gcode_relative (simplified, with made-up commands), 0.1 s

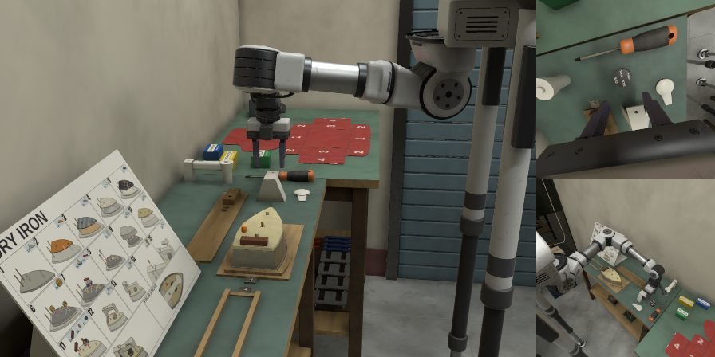R 637 -269 883, 0 0 -100, -100 1 0, 57. Base. Camera 361 1179 1399, 18 -92 -36, -98 -18 -3

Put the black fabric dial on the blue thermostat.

G91 G1 X0.8 Y-5.1 Z-11.4
